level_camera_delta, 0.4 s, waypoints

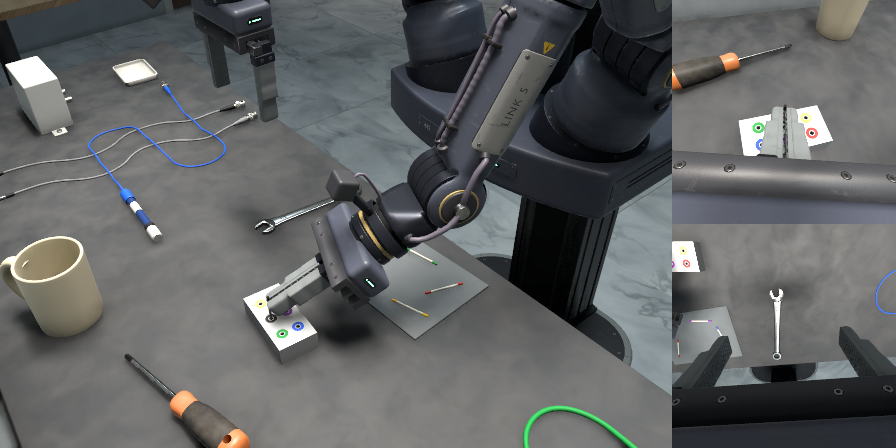R -134 354 718, 0 100 0, -59 0 81, 110. L -90 506 505, -83 52 -19, -22 0 98, 2. Camera 1358, -3 62 78, 100 5 0

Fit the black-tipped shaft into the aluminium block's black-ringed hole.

R500500500 L500502500500500499528
